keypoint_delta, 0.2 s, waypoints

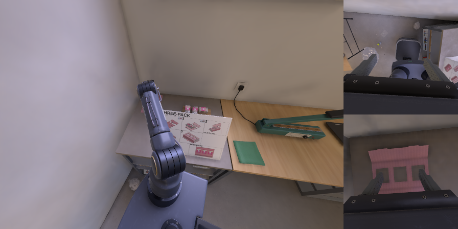R -174 734 806, 6 91 42, 99 0 -14, 82. L -471 228 -86, 0 100 0, 35 0 94, 110. Base. Head -70 51. Camera 776, 0 77 63, 100 0 0

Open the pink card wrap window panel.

R496524498500500500500500500 L500500500499500500499500500 B500500501 E501500
